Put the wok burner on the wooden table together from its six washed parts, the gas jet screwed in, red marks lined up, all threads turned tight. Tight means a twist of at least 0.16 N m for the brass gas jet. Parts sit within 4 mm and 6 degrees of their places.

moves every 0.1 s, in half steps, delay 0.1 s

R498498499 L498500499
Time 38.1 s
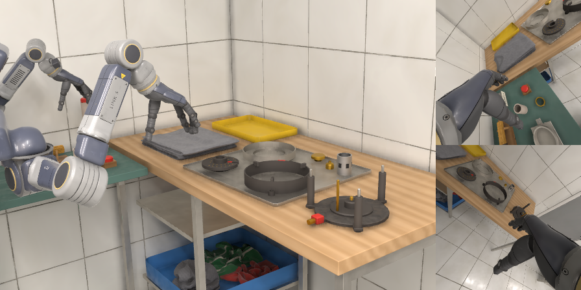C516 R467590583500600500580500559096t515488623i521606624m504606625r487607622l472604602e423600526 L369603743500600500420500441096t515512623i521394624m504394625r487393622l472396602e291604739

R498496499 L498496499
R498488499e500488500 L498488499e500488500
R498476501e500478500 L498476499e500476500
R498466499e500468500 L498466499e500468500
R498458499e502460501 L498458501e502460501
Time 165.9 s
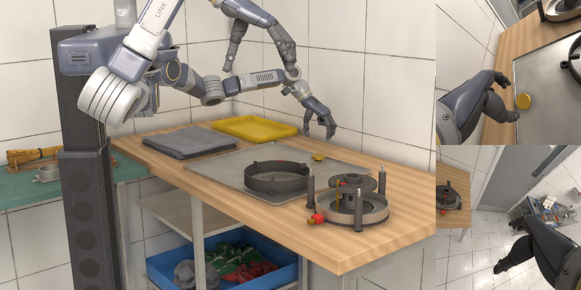C516 R518540516500600500600500495096t515488623i521606624m504606625r487607622l472604602e448550500 L587638733500600500416500554066t515494624i524413625m506413625r490460566l479460559e491594737

hold
hold
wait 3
L499496498
hold
hold
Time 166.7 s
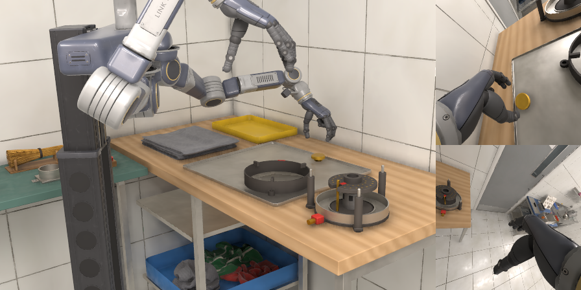C516 R518540516500600500600500495096t515488623i521606624m504606625r487607622l472604602e448550500 L587639733500600500416500554066t515494624i524413625m506413625r490460566l479460559e491594736

hold
L498514499
L498530499
L498544501
L500550500
L500548500500498500500
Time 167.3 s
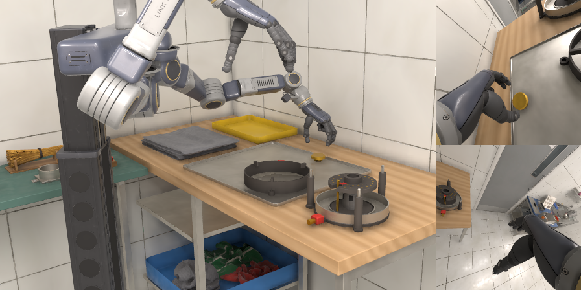C516 R518540516500600500600500495096t515488623i521606624m504606625r487607622l472604602e448550500 L587645733500600500416500554066t515494624i524413625m506413625r490460566l479460559e491597735

L498542501
L498534499
L498526499
L496514499
hold
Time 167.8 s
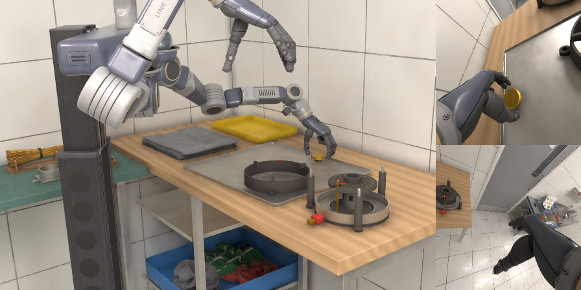C516 R518540516500600500600500495096t515488623i521606624m504606625r487607622l472604602e448550500 L587656732500600500416500554066t515494624i524413625m506413625r490460566l479460559e492601732

L498498501
hold
Lt500495500i500504500m500504500
Lt500488500i500512500m500512500
Lt501489500i500505500m500505500r500500499l500500499
Lt500498500i500502500m500502500r500499500l500501500
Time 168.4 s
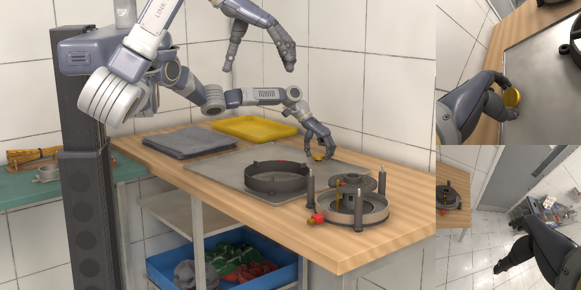C516 R518540516500600500600500495096t515488623i521606624m504606625r487607622l472604602e448550500 L587656732500600500416500554051t515486624i524420626m506420625r490460566l479460559e492601732

Lt500499500i500502500m500502500
Lt501484498i499510499m500510498r500500499l500500499
Lt502469492i499518497m499517495r500500497l501500497
Lt503463489i498519496m499518494
L498498501t502470492i499515497m500515496r500500497l501499497
Lt502473493r500500497
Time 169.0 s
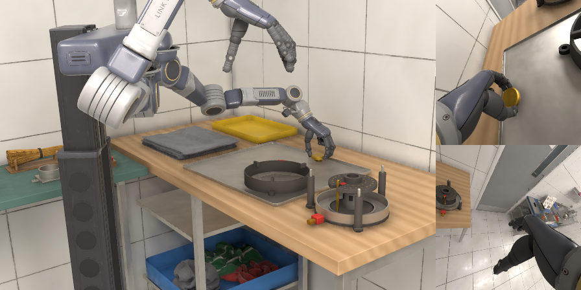C516 R518540516500600500600500495096t515488623i521606624m504606625r487607622l472604602e448550500 L587656732500600500416500554044t515482624i524423625m506423625r490460563l479461557e492601732

Lt502479495i499512498m500512497l500500498
Lt501484497i499510499m500510498r500500497l500500498
Lt501489498i499507499m500508499l500500498
L498494501t501492499i499505499m500506499r500499497l500499498
L498478501t501494499i499504499m500505499l500499498e500486508
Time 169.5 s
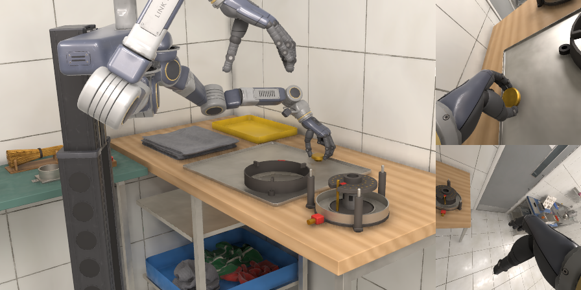C516 R518540516500600500600500495096t515488623i521606624m504606625r487607622l472604602e448550500 L587656732500600500416500554045t515483624i524423625m507423625r490460559l479460554e492601732

L498456501
L498430501t500489499i499505500r500499499l500499499
L497412497t500485498i499506500m500507499
L498398492500498500500t501483497i499508499m499508498
L498398484500494500500t501484498r499499499e502460520
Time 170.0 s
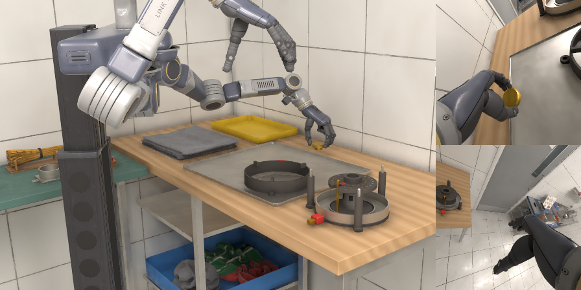C516 R518540516500600500600500495096t515488623i521606624m504606625r487607622l472604602e448550500 L587643732500600500416500554046t515484624i524423626m507423625r490458557l478459551e491596735

L499418461500486500500t501487498i499507499m500507498e496472516
L499444444498480501500t501488498i500506499e495486510
L499470444498480501500t501488498m500506499r500499499
L498486457500484500500t500489498i500505499
L497496476
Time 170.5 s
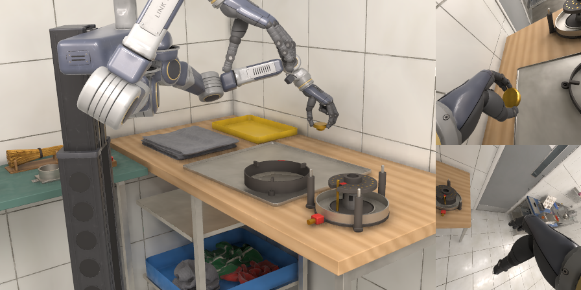C516 R518540516500600500600500495096t515488623i521606624m504606625r487607622l472604602e448550500 L587624722500600500409500542046t515484624i524424625m506423625r490457556l478458551e490591739

L498498492
Lt501487498
hold
L499496496t501486498i499506499
L498496480
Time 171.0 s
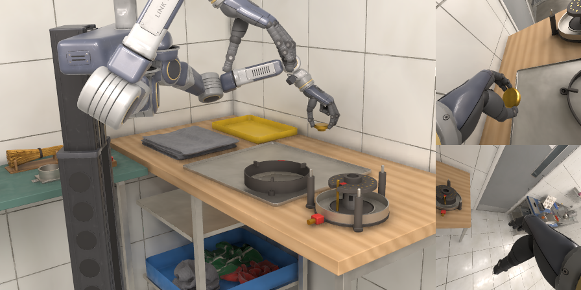C516 R518540516500600500600500495096t515488623i521606624m504606625r487607622l472604602e448550500 L587624719500600500408500539046t515484624i524424625m506423625r490457556l478458551e490591739

L497498461
L498498440t501487498
L499496423
L499496409e523500485
L500498398e528496482
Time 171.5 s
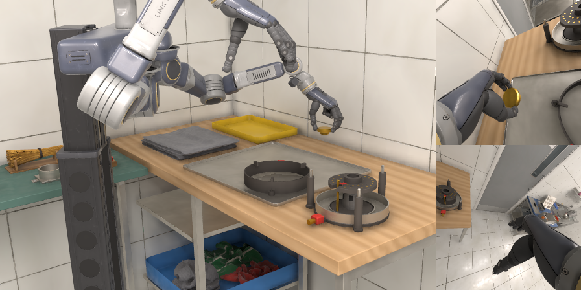C516 R518540516500600500600500495096t515488623i521606624m504606625r487607622l472604602e448550500 L588624704500600500408500539046t515484624i524424625m506423625r490457556l478458551e492593737

L499496396e533498476
L498496397e537498471
L498498399e540498466
L500496398e543494463
L499496396e544494458
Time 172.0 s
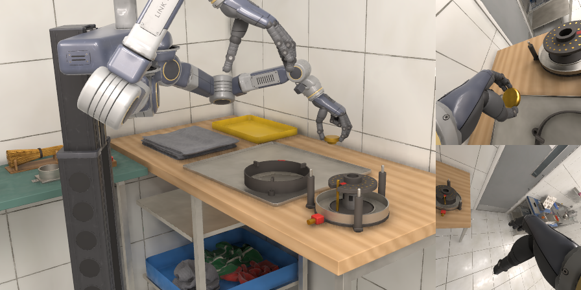C516 R518540516500600500600500495096t515488623i521606624m504606625r487607622l472604602e448550500 L588624675500600500408500539046t515484624i524424625m506423625r490457556l478458551e501592730

L498498399e545492454
L498498399e545490448
L500496398e544492442
L498496399e543490438
L498496399e541486434
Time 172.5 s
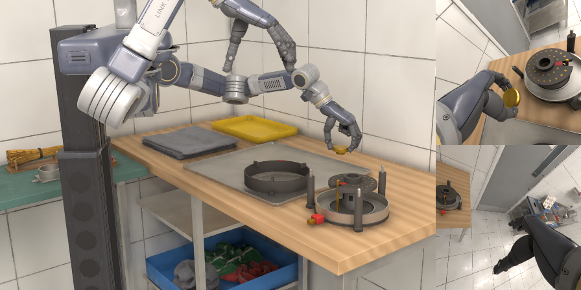C516 R518540516500600500600500495096t515488623i521606624m504606625r487607622l472604602e448550500 L589624646500600500408500539046t515484624i524424625m506423625r490457556l478458551e513590717

L499496401e538486429
L499498402e533488426
L499498415e526488432
L499496430e519490443
L498496451e513492457
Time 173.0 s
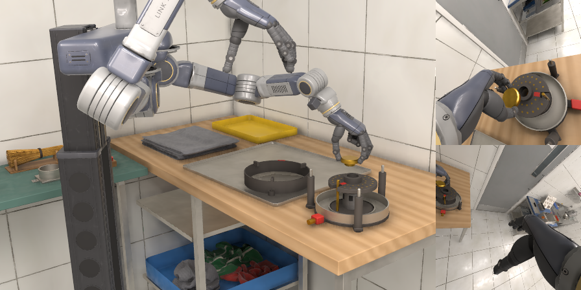C516 R518540515500600500600500495096t515488623i521606624m504606625r487607622l472604602e448550500 L590624620500600500408500539046t515484624i524424625m506423625r490457556l478458551e523586698

L497496468e508496469
L498496486e504496484
hold
L499498502
hold
L497500503
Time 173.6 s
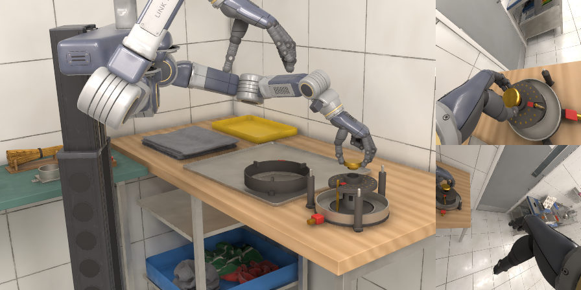C516 R518540515500600500600500495096t515488623i521606624m504606625r487607622l472604602e448550500 L590624614500600500408500539046t515484624i524424625m506423625r490457556l478458551e525585691

L497510503500498500500
L499520504
L499522504
L497518505
L497514503
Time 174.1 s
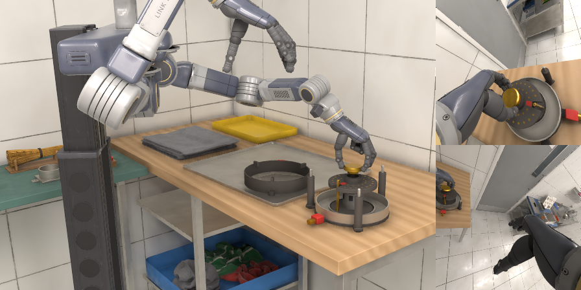C516 R518540515500600500600500495096t515488623i521606624m504606625r487607622l472604602e448550500 L590628614500600500408500538046t515484624i524424625m506423625r490457556l478458551e524587691

L498510501
L498510501
L496512501
Lt500487498m501507498
hold
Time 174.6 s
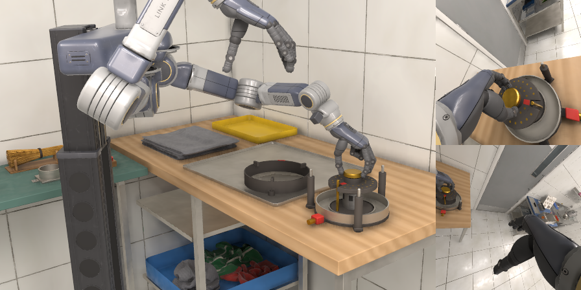C516 R518540515500600500600500495096t515488623i521606624m504606625r487607622l472604602e448550500 L590632614500600500408500538046t515484624i524424625m506423625r490457556l478458551e523589691

hold
hold
hold
L497498505
hold
hold
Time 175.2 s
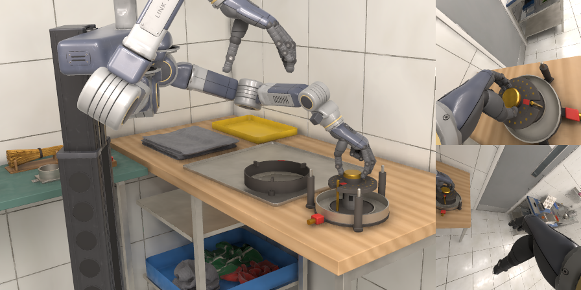C516 R518540515500600500600500495096t515488623i521606624m504606625r487607622l472604602e448550500 L590632614500600500408500538046t514484624i524424625m507423625r490457556l478458551e523589691

hold
Lt501494500i499503500m500504500
Lt500499500i500501500m500501500
Lt500501500i500498500m500498500
Lt500502500i500497500m500497500
Lt500503500i500496500m500496500
Lt500507500i500493500m500493500r500501502l500501502
Lt500505500r500500504l500501504
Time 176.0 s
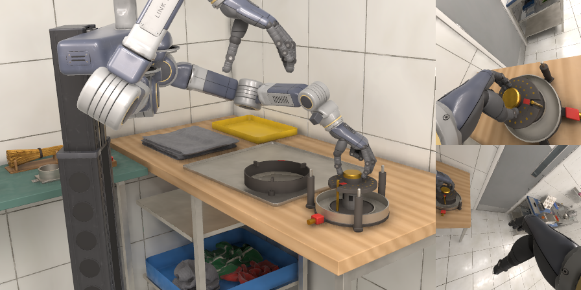C516 R518540515500600500600500495096t515488623i521606624m504606625r487607622l472604602e448550500 L590632614500600500408500538053t514487624i524420625m507419626r490457556l478458551e523589691

Lm499497500r500501504l500501503
Lr500503504l501502503
Lr500503504l501502503
Lr500501504l501501503
Lr500499503
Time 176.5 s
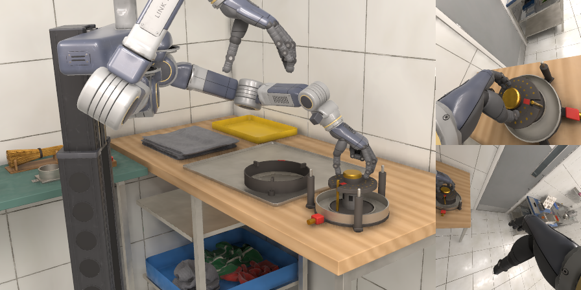C516 R518540515500600500600500495096t515488623i521606624m504606625r487607622l472604602e448550500 L590632614500600500408500538062t514492624i524415625m506415626r490460563l479461557e523589691

Lr500500502l500500502
Lr500500502
hold
L499490502
L499472502
L498460501
L496460501e508476500
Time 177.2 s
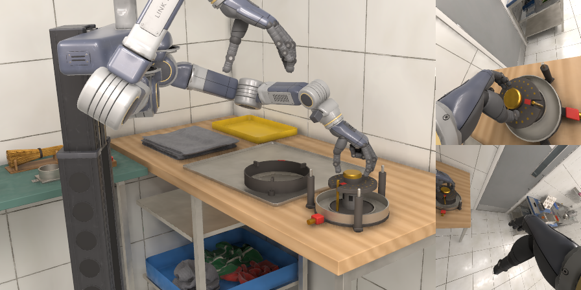C516 R518540515500600500600500495096t515488623i521606624m504606625r487607622l472604602e448550500 L590629615500600500408500538062t514492624i524415625m506415626r490460566l478461559e524588691

L496470501
L499484502
hold
hold
hold
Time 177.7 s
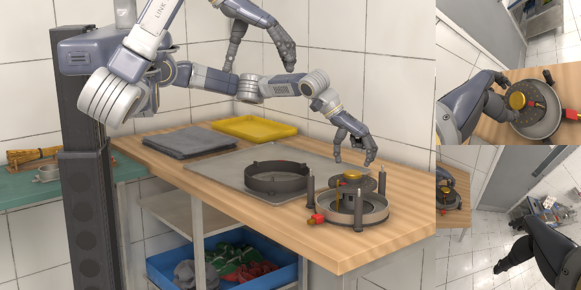C516 R518540515500600500600500495096t515488623i521606624m504606625r487607622l472604602e448550500 L590623614500600500408500538062t514492624i524415625m506415626r490460566l478461559e525585692

Lt501502501i499496501m500498500r500500501
Lt501508501i499490501m500493500r500502512l501501504
Lt500515500i498484500m499486501r499493537l501499527
Lt500517498i498485498m498482500r496459553l497475547
Li498490498m498486500r498436542l492440539
Lm499492499r499443518l490438516
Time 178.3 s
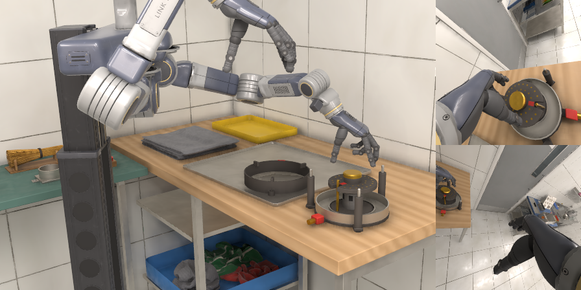C516 R518540515500600500600500495096t515488623i521606624m504606625r487607622l472604602e448550500 L590623614500600500408500538095t515508624i522398625m505398626r488440615l478452599e525585692

Lr500473502l496462498
Lr500489498l500485494
Lt500498501i500501501m500501500r500497499l502500500
L494498514t500487501i500510501m500509500r500506499l501510504
L486498531t500485501i500512501m500512500r500510499l500511505
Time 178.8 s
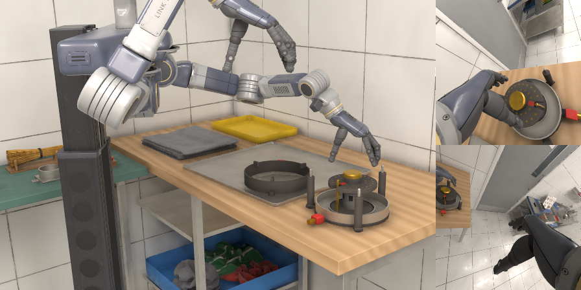C516 R518540515500600500600500495096t515488623i521606624m504606625r487607622l472604602e448550500 L589623615500600500408500538096t515511623i521396625m504394626r487395622l472402605e525585692

L479500552i500512500m500511500r500510499l500512503
L474500570i500511500m500511500r500511500l500512500
L468500584i500511500m500512500r500512500l500510500e469516573
L462498594t500499498i500512500m500512500r500512500l500509499e461512582
L462500598t500492500i500511500m500512500r500512500l500510500
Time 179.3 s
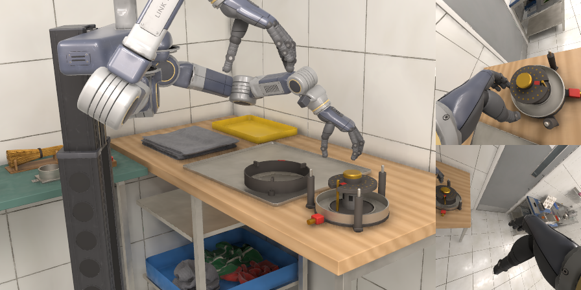C516 R518540516500600500600500495096t515488623i521606624m504606625r487607622l472604602e448550500 L583623632500600500408500538066t515496625i521416626m504414626r488414622l473422609e519589706

L462500598t500489500i500512500m500512500r500512500l500504500
L462500598t500489500i500512500m500512500r500512500l500505500
L462500598t500490500i500506500m500511500r500505500e436514568
L464516593t500489500i500504500m500506500r500505500e432518559
L466536585t500496500m500501500r500504500e428528546
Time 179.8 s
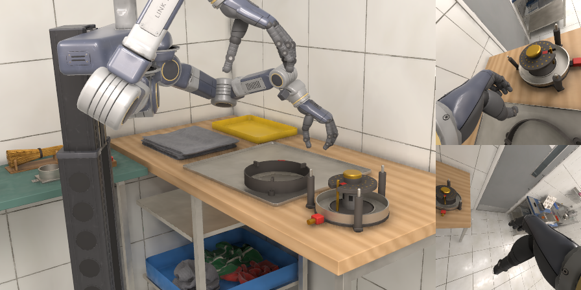C516 R518540515500600500600500495096t515488623i521606624m504606625r487607622l472604602e448550500 L573624658501600500408501538035t515482625i521432626m504432626r488429622l472431609e503594727

L474552563t501490498i500507499m500504499e437534528
L485562535t500496500i500501500m500501500e455534511
L492556517t500491498i500504499m500503499
L498542507t501485496i500506498m500504499
L498524501t499500500i500498500m500499500
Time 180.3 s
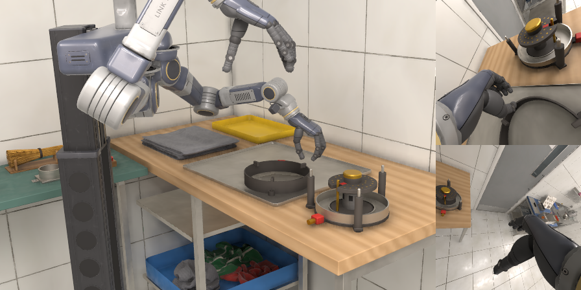C516 R518540516500600500600500495096t515488623i521606624m504606625r487607622l472604602e448550500 L568638670500600500408500538020t515471623i521437625m504435625r488433622l472431609e488603733

L498510501t499505502
hold
Lt500504501
hold
L498508501
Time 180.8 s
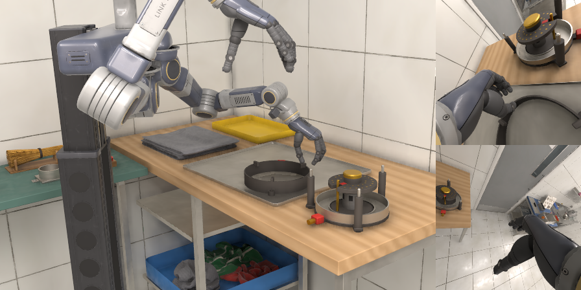C516 R518540516500600500600500495096t515488623i521606624m504606625r487607622l472604602e448550500 L568640670500600500408500538024t515473624i521434625m504434625r488434622l472431609e487604733

L498524501
L498538501
L498544501
L499546502e488516493
L499544502e490514495
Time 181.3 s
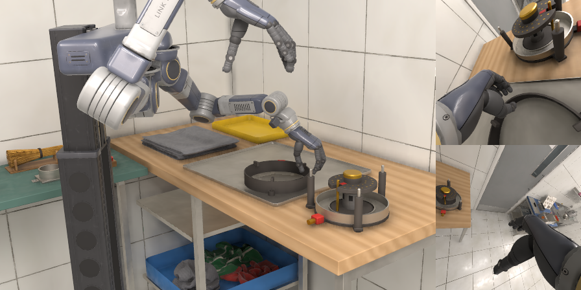C516 R518540516500600500600500495096t515488623i521606624m504606625r487607622l472604602e448550500 L568649670500600500408500538024t515473624i521434625m504434625r488434622l472431609e485608731

L498538501e492514494
L498532501e492512494
L498520501
hold
hold
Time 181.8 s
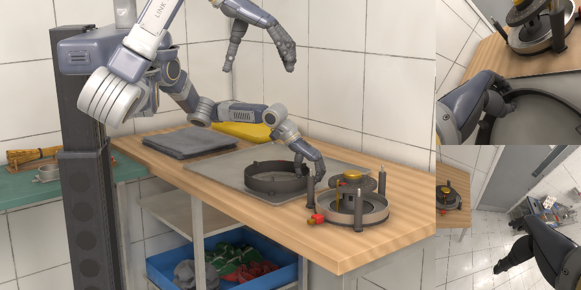C516 R518540516500600500600500495096t515488623i521606624m504606625r487607622l472604602e448550500 L568658670500600500408500538024t515473624i521434625m504434625r488434622l472431609e483611729

Lt500498500m500501500r500501500l500501500
Lt500494500i500504500m500505500r500505500l500505500
hold
Lt500495500i500505500m500505500r500505500l500505500
Lt500495500i500505500m500505500r500505500l500505500
Lt500496500i500505500m500505500r500505500l500505500
Lt500495500i500505500m500505500r500505500l500505500
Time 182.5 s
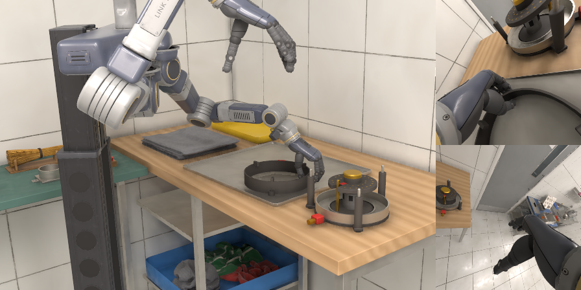C516 R518540516500600500600500495096t515488623i521606624m504606625r487607622l472604602e448550500 L568658670500600500408500538012t515466624i521439625m504440625r488440622l472437609e483611729

Lt500495500i500505500m500505500r500505500l500505500
Lt500495500i500505500m500505500r500505500l500505500
Lt500495500i500505500m499500500r500505500l500505500
Lt501491496i500504498m500502498r500505500l500505500
Lt503476489i499511494m500506496r500503500
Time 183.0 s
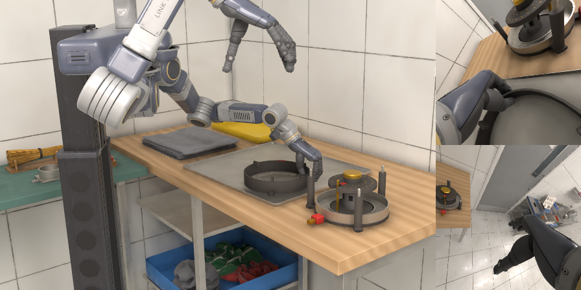C516 R518540516500600500600500495096t515488623i521606624m504606625r487607622l472604602e448550500 L568657670500600500408500538001t515461625i521446626m504446626r488448622l472445609e483611729

Lt505464479i498518490m501511494r501506497
Lt505463478i498520490r501508496
Lt505464479
Lr501507497
hold
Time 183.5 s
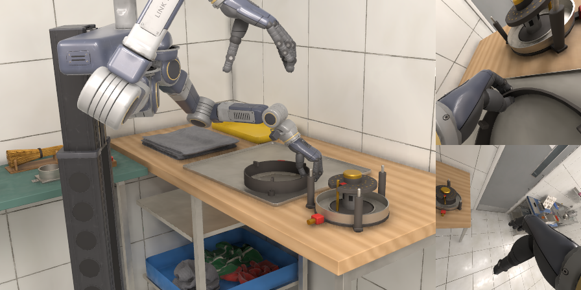C516 R518540516500600500600500495096t515488623i521606624m504606625r487607622l472604602e448550500 L568658670500600500408500538000t516458624i523447625m504446625r486449622l472449609e483611729

hold
Ll500493500
hold
Ll500493500
Ll501494500
hold
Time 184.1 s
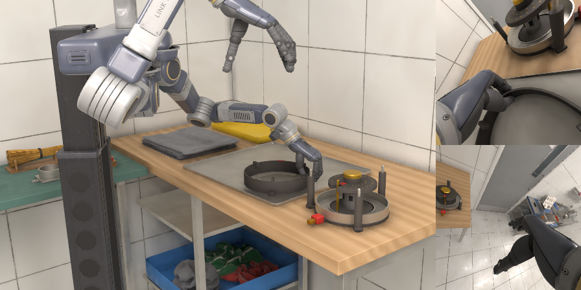C516 R518540516500600500600500495096t515488623i521606624m504606625r487607622l472604602e448550500 L568658670500600500408500539000t516458624i523446625m504446625r487449622l472442609e483611729

hold
hold
hold
hold
L498488501502500506500
L500478500506500513500
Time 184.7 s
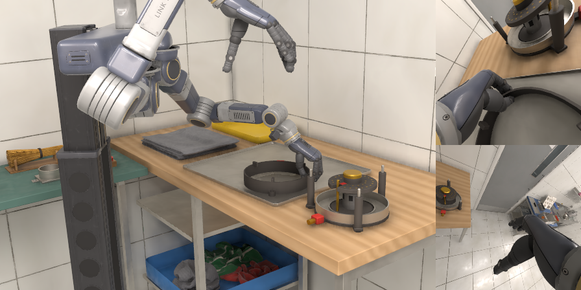C516 R518540516500600500600500495096t515488623i521606624m504606625r487607622l472604602e448550500 L568658670499600500408499539000t516458624i523446625m504446625r487449622l472438609e483611729

L504464499508500521500
L504452499512500526500
L504430499513500530500
L504414499513498532500
L503398495512498528500e572420482
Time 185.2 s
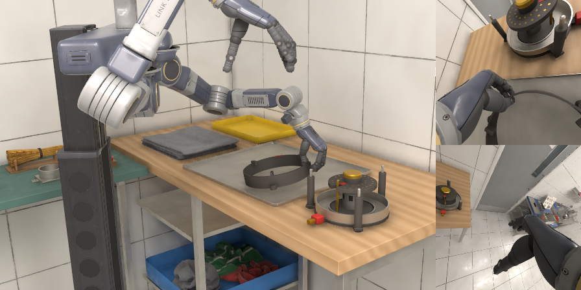C516 R518540516500600500600500495096t515488623i521606624m504606625r487607622l472604602e448550500 L568646670478597509411476538000t517460624i523445625m504445625r487451622l472438609e497601728

L502392491510500522500i496522489r501504498e563420480
L506404477507500517500e560432468
L514424461506500515500r501503499e558444454
L516454456m500512494e548462451
L516480460e534478459
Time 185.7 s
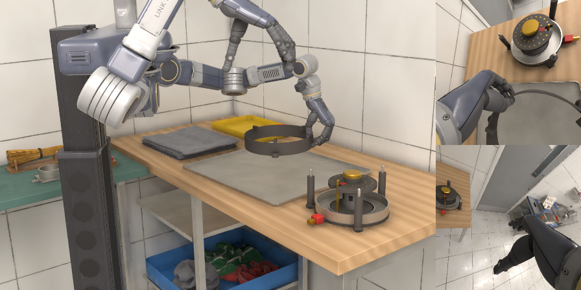C516 R518540516500600500600500495096t515488623i521606624m504606625r487607622l472604602e448550500 L571622664465593514414463536000t517459624i523445625m504445625r487451621l472438609e512584722

L507494479e520490474
L499494496502500506500e511492487
L497494503e506492492
Le507494490
L498496501502500508500
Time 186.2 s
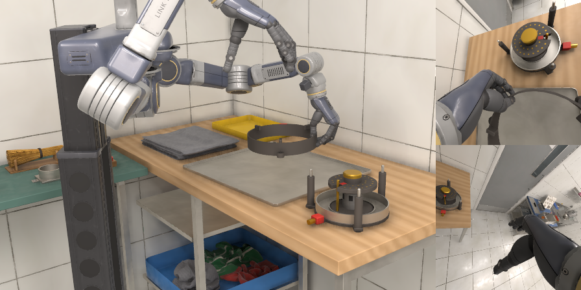C516 R518540516500600500600500495096t515488623i521606624m504606625r487607622l472604602e448550500 L572622660465593514415462536000t518459624i523445625m503446625r488452621l472438609e516581718

hold
L498494501504500507500
L497494503504500507500
L497494503502500508500
hold
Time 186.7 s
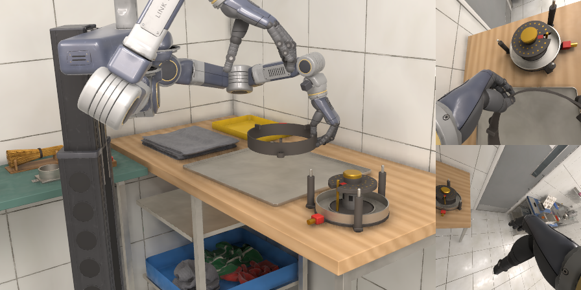C516 R518540516500600500600500495096t515488623i521606624m504606625r487607622l472604602e448550500 L572622660463592515415460535000t518459624i523445625m503446625r488452621l472438609e516581717

hold
hold
hold
L496496499502500508500
hold
hold
